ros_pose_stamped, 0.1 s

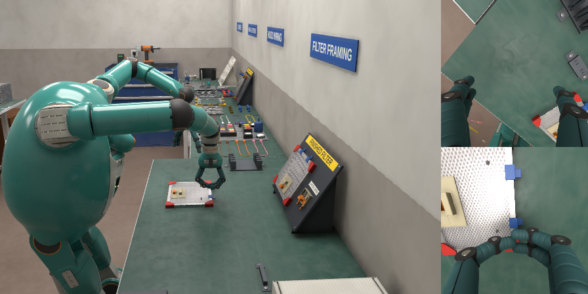R 463 70 53, 0 0 -100, 100 -1 0, 0, tips 0 -6 129, 12 3 130, -12 3 130. L 370 418 111, -1 0 -100, 71 -71 -1, 126, tips 0 75 145, 12 -74 146, -12 -74 147. Base. Camera 410 -1377 676, 6 95 -30, 100 -6 0
right_pose: {position: {x: 0.4628, y: 0.0700, z: 0.0526}, orientation: {x: 0.710, y: 0.704, z: 0.002, w: 0.001}}
right_gripper: {position: 0.0000}
right_thumb: {thumb_x: 0.0000, thumb_y: -0.0062, thumb_z: 0.1288}
right_index: {index_x: 0.0115, index_y: 0.0034, index_z: 0.1303}
right_middle: {middle_x: -0.0115, middle_y: 0.0035, middle_z: 0.1302}
left_pose: {position: {x: 0.3702, y: 0.4175, z: 0.1114}, orientation: {x: -0.924, y: -0.383, z: 0.002, w: 0.003}}
left_gripper: {position: 0.1261}
left_thumb: {thumb_x: 0.0000, thumb_y: 0.0751, thumb_z: 0.1453}
left_index: {index_x: 0.0115, index_y: -0.0741, index_z: 0.1465}
left_middle: {middle_x: -0.0115, middle_y: -0.0738, middle_z: 0.1467}
base: {forward: 0.0000, left: 0.0000, turn_left: 0.000}

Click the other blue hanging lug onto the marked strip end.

right_pose: {position: {x: 0.4609, y: 0.0482, z: 0.0586}, orientation: {x: 0.710, y: 0.704, z: 0.002, w: 0.001}}
right_gripper: {position: 0.0787}
right_thumb: {thumb_x: 0.0000, thumb_y: -0.0612, thumb_z: 0.1488}
right_index: {index_x: 0.0115, index_y: 0.0624, index_z: 0.1493}
right_middle: {middle_x: -0.0115, middle_y: 0.0625, middle_z: 0.1493}
left_pose: {position: {x: 0.3701, y: 0.4174, z: 0.1108}, orientation: {x: -0.924, y: -0.383, z: 0.002, w: 0.004}}
left_thumb: {thumb_x: 0.0000, thumb_y: 0.0747, thumb_z: 0.1451}
left_index: {index_x: 0.0115, index_y: -0.0736, index_z: 0.1465}
left_middle: {middle_x: -0.0115, middle_y: -0.0742, middle_z: 0.1466}
base: {forward: 0.0000, left: 0.0001, turn_left: 0.000}
